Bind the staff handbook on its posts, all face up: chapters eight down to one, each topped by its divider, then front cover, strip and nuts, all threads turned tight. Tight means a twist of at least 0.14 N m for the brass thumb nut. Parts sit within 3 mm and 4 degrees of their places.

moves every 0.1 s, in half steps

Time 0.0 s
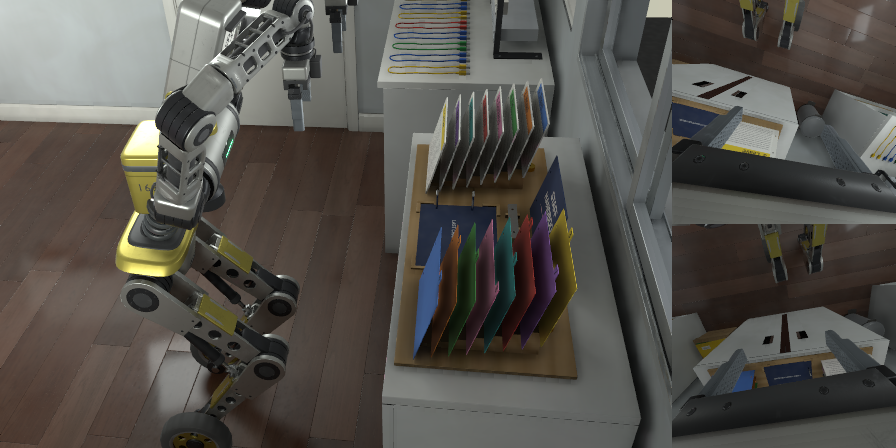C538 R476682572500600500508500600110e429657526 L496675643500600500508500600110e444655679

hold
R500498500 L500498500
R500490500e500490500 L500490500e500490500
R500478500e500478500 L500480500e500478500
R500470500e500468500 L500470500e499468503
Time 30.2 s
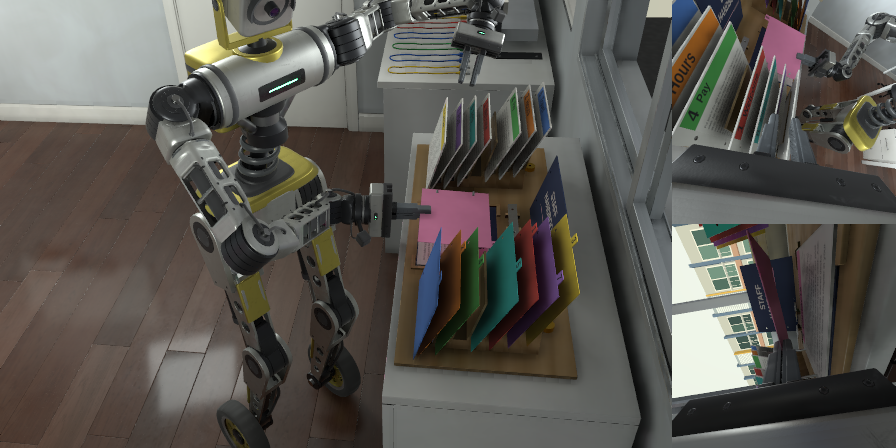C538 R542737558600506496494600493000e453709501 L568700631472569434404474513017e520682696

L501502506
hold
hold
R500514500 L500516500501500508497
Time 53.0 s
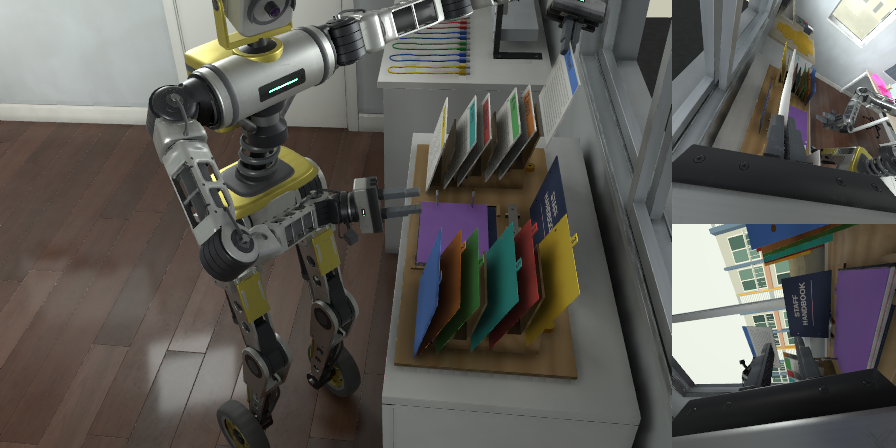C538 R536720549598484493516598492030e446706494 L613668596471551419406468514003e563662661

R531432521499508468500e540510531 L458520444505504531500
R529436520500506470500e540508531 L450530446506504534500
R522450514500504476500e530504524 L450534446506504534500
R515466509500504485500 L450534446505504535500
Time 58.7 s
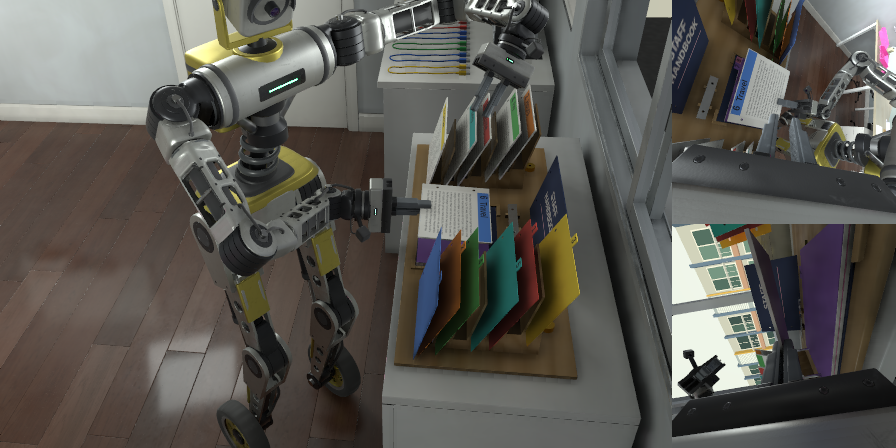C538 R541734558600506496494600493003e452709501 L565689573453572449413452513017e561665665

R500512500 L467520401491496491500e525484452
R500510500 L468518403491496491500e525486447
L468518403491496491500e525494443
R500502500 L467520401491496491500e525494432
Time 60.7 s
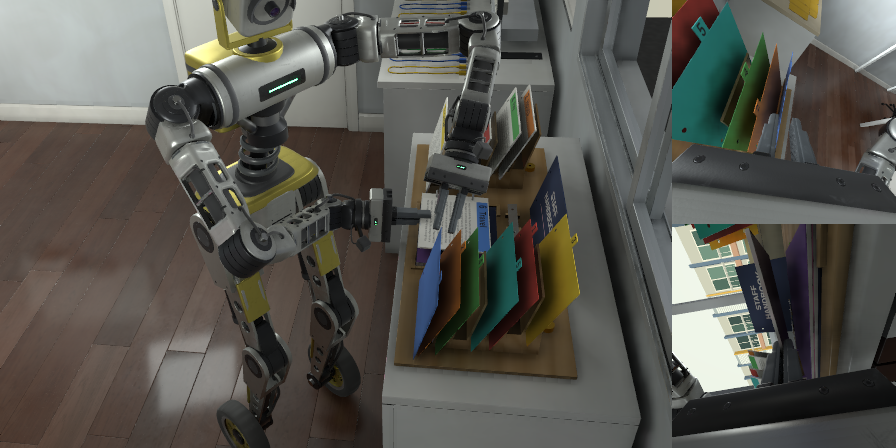C538 R541741558600506496494600493003e451713503 L541709507472568432404474514017e571663614

R500516500 L486552502
L490538502
L495522502
hold
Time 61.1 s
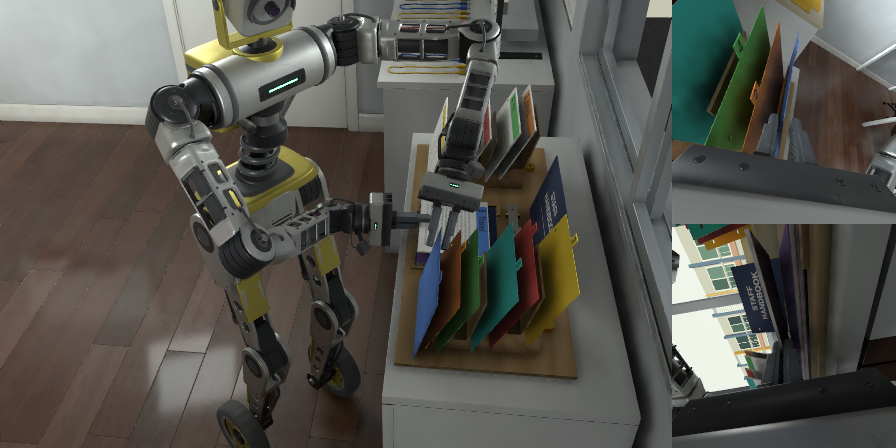C538 R541743558600506497494600493003e451714504 L538719507472568432404474514017e571666613

hold
R500498500500500500510 L500498500502500499483
hold
L500500500
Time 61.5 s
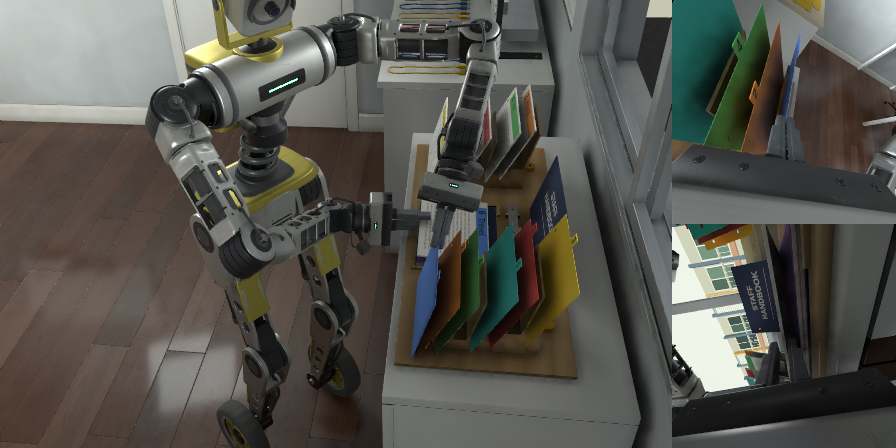C538 R541743558600506497494600493013e451714504 L538719507472569433404474513001e571666612

hold
R498500496 L500496500
R488500483 L505476502
R476498471e482488475 L511450506
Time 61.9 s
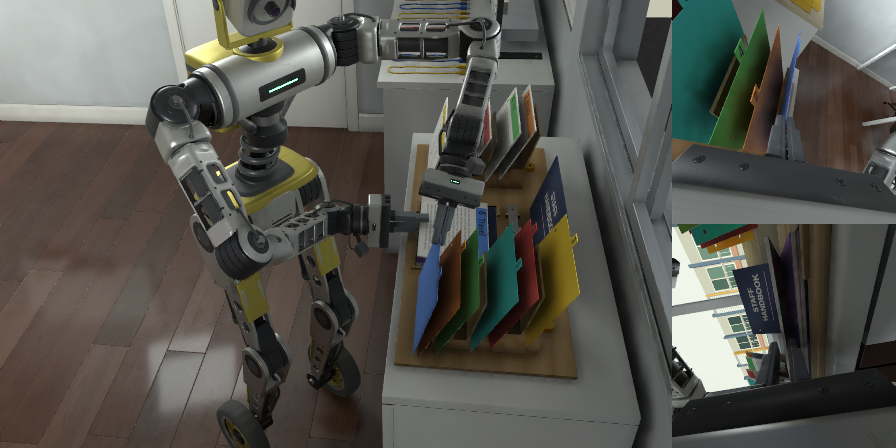C538 R540743557600506497494600493013e449713502 L539717507472569433404474513001e571665613

R468498462e475484467 L517428514e504468524
R466496458500500500517e465482465 L522414525e503462536
R468484462e466480467 L525412541
R468476468e469478470 L527418556
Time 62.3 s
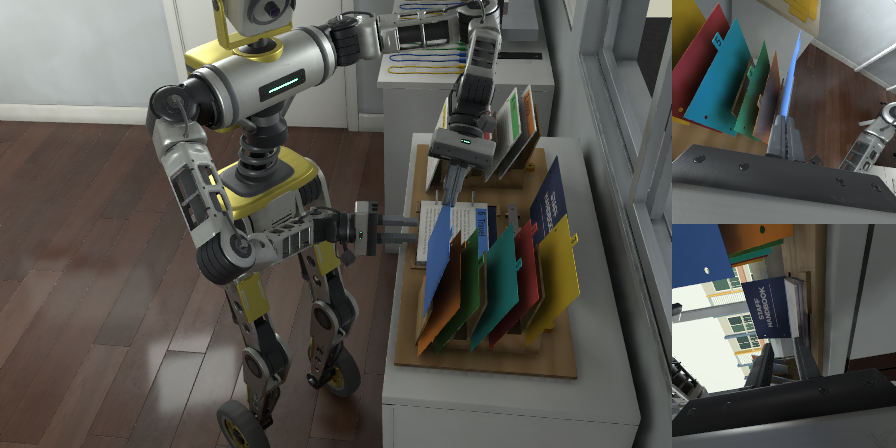C538 R533741548600506497494600493030e443709495 L544699513472569433404474513001e571658621

R480446485499502494500e481478478 L529422561
R493430499501504487500e497484488 L530422563
R509428509499504478500 L531428561
R519432518499506472500 L530438559500502504500
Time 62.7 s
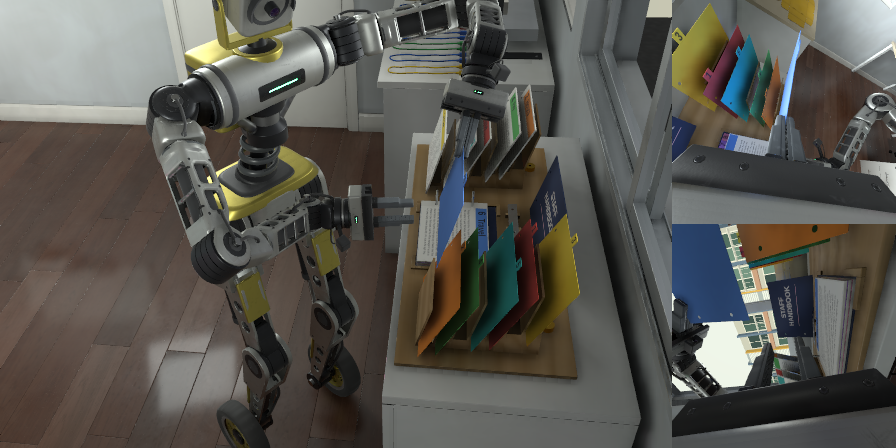C538 R532726548600494494506600493030e441706492 L551681528472568433404474513001e570655635

R522434521499506468500 L532460553502502514500
R524436520498506466500e534512527 L534484546504502524500
R523438518499506468500e538508527 L535506539507504530500
R520440520500504470500e534508527 L538520536506504534500
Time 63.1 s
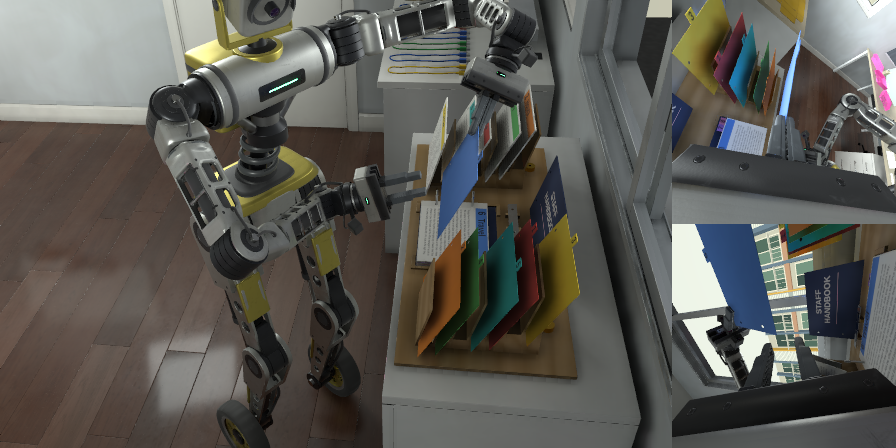C538 R537712552595469490530595491030e448709498 L559678539457564436412455514001e569658643

R515454515500504476500e525506522 L538522536507504536500
R511468510500504485500 L538520536507504536500
R504484505500502491500 L536520537506504534500
L536520537506504534500
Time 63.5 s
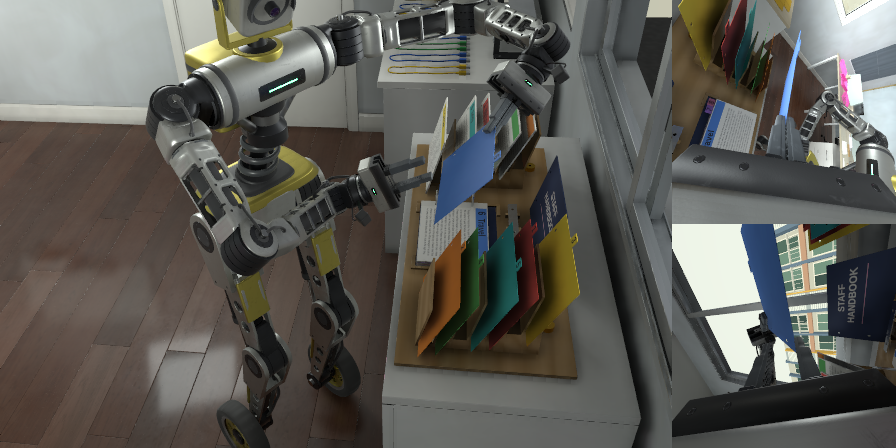C538 R539706554590459488540591490030e452710501 L567683547439553441428432514001e570663644

R500500500 L538518536507504536500
L538518536507504536500
L538520536506504534500
L537518534507504532500
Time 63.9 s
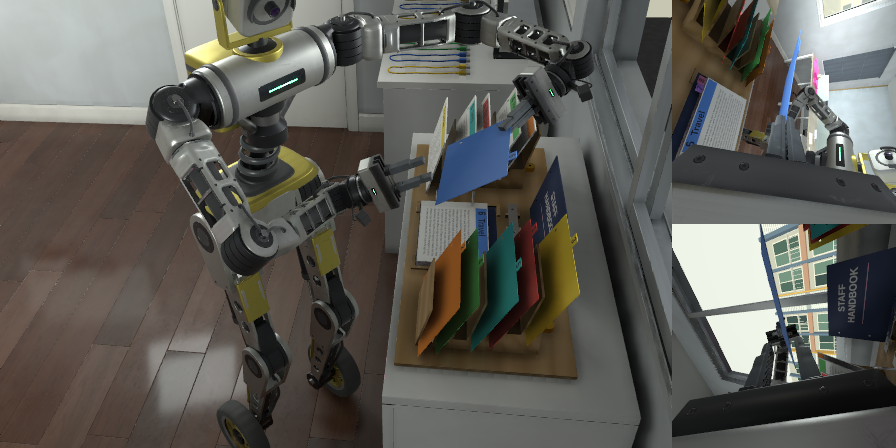C538 R539706554590459488540591490030e452710501 L576687555425537445450414512001e570667641

L529514526508502527500
L519510518504502520500
L510504509
L503500503501500502500
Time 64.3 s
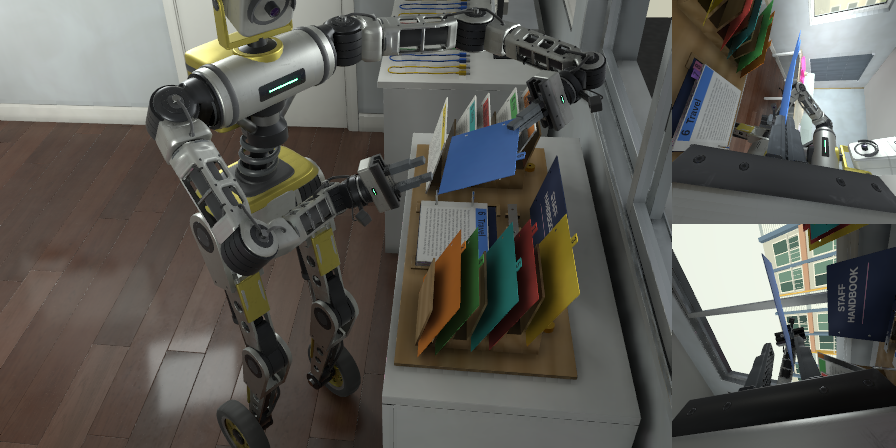C538 R539706554590459488540591490030e452710501 L580688559420529447460409510001e571670638

hold
hold
R516492497
R533486496
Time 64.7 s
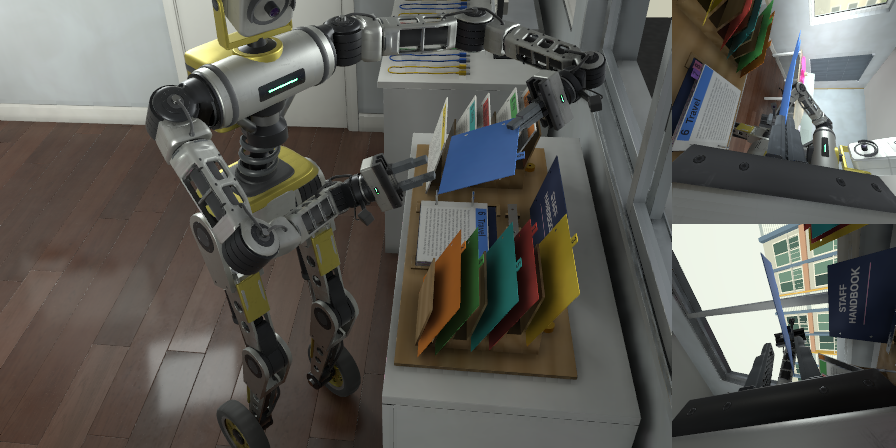C538 R541704554590459488540591490030e453709502 L579688559420529447460409510001e571670638

R544480496
R550478493
R543480494
R533486496e519482503
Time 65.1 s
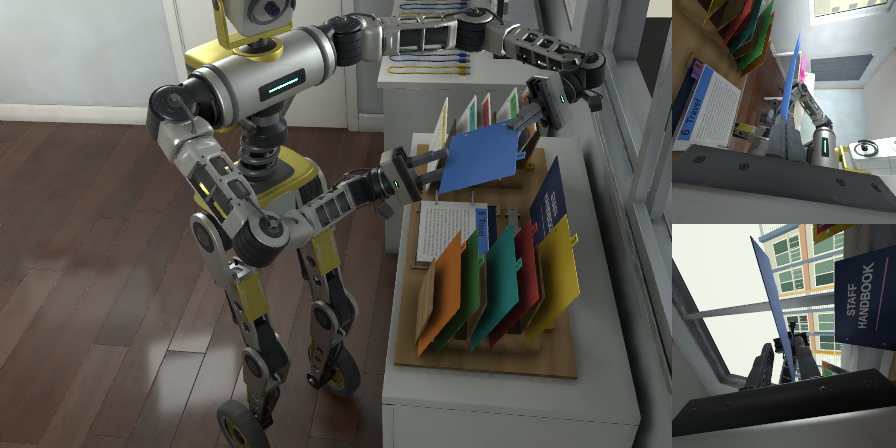C538 R551700553590459488540591490030e458707503 L579688559420529447460409510001e571670638

R516492497
R504498500
R500500500
R500500500498500501470
hold
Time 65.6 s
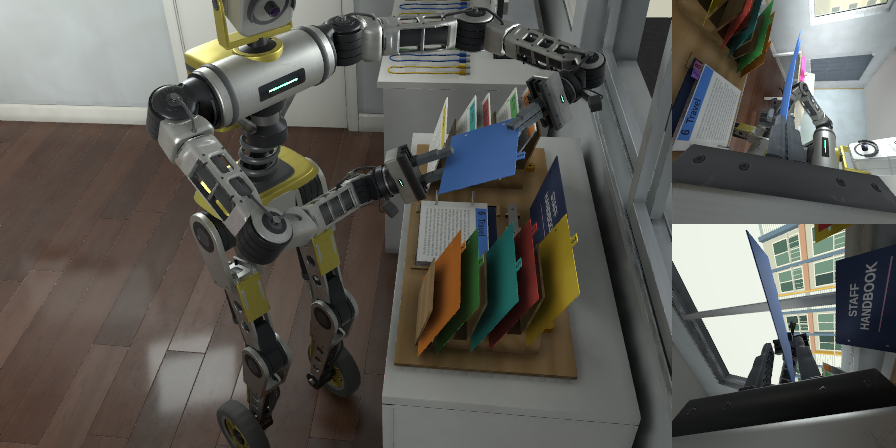C538 R553699552591459488540591490019e460705504 L579688559420529447460409510001e571670638

hold
hold
L500500500500500500516
hold
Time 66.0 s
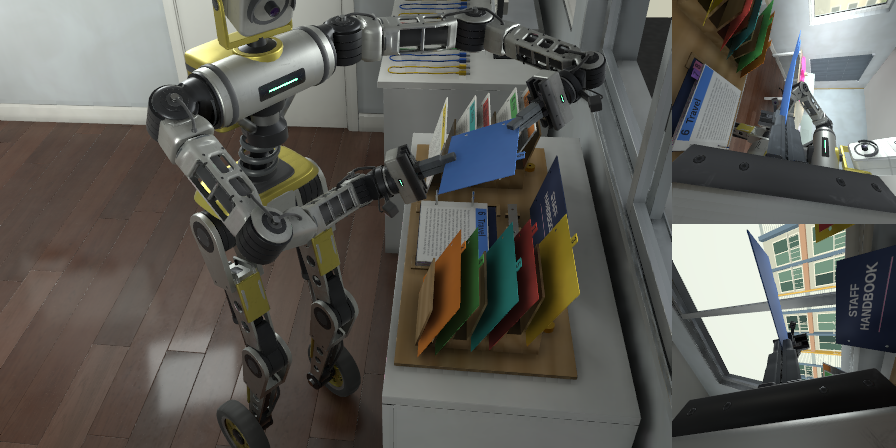C538 R552699552591459488540591490000e460705503 L579688559420529447460409510008e571670638

hold
hold
R498502501 L503500501
R486514504502498504500 L516494512
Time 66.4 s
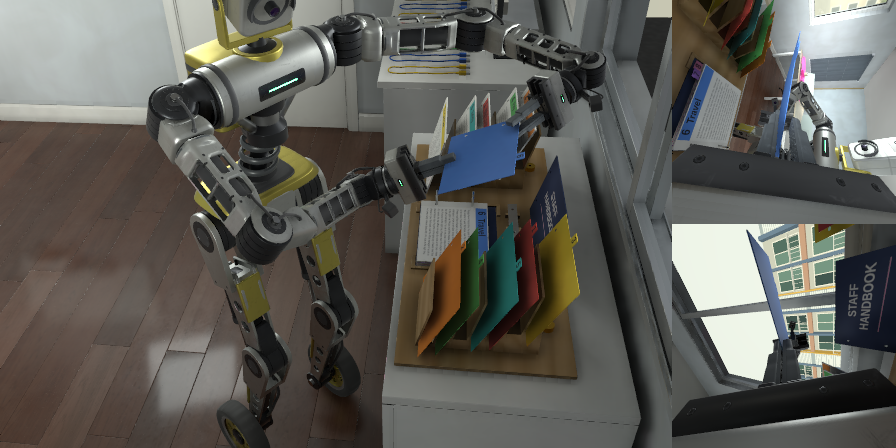C538 R552700553591460488539591490000e460705504 L580688559420529447460409510017e571670638

R476528504501498508500 L530488528499500498500
R474546505501498517500 L526486543500502489500
R477562503500496529500 L512488556502504479500
R477568503499494533500e479500481 L491492563502504471500
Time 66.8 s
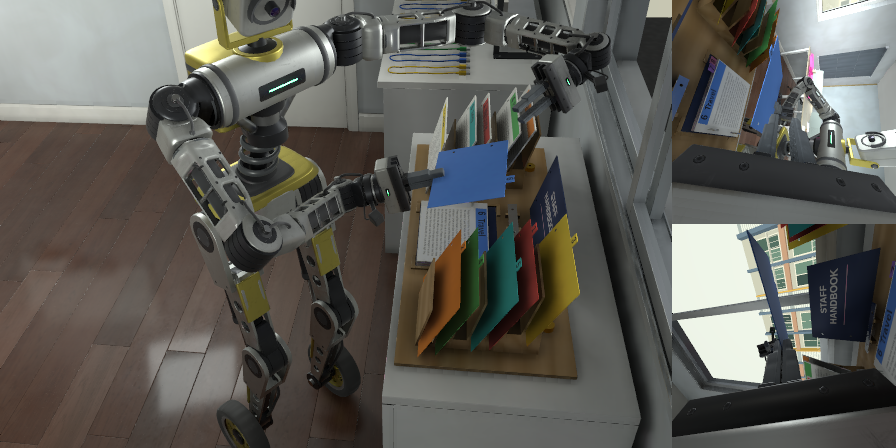C538 R546711553596475491524597491000e455708501 L584686570423538448451414510017e571668641

R477568503502494534500e483496481 L474496564502504464500
R479568503502494534500e483496486 L467498565504504463500
R479566503501494532500e484496488 L467498563504504463500
R484552503501494526500e489496490 L468498562502506464500
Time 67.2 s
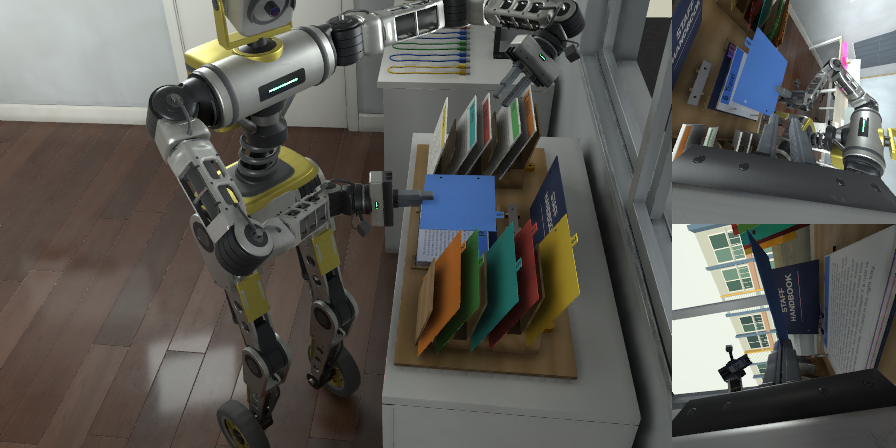C538 R542725554600498495502600493000e451707498 L578685582434557451431428510017e564665660

R488536503499496518500e495498493 L470498561503506466500
R494518501 L478496549503504472500
R499504498501500502500 L484496533503502481500
R502500499 L492500517500502491500
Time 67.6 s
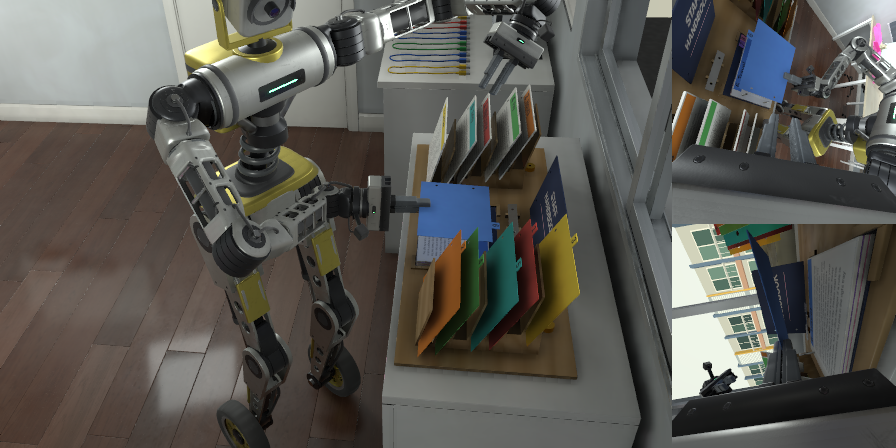C538 R541730554600506496494600493000e450707497 L572685593447571454417445511017e557666671

L498500505
hold
hold
R502508510 L502508519496498495497
R503518521 L504518540491498491500
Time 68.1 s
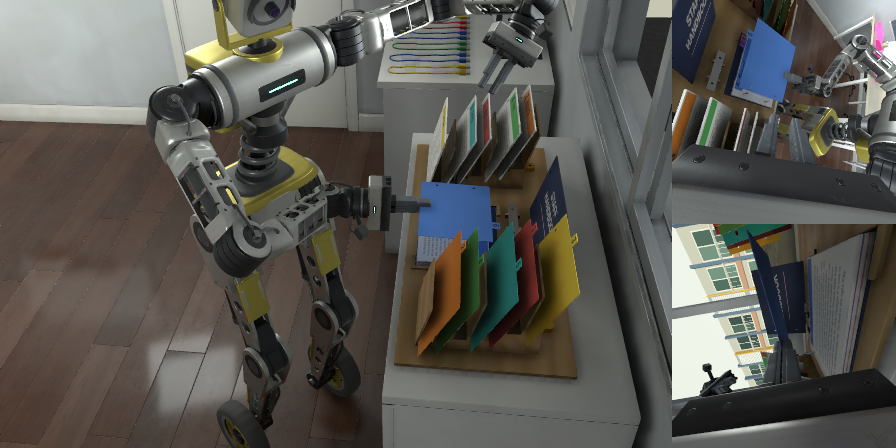C538 R541730555600506496494600493000e450707498 L573685595448571453416447512014e555667673

R503520521 L508528562488496488500
R503520512 L510534577485494485500
R500518504 L510536583481492482500e426526561
R498514501e502502504 L510536583481492482500e427528552
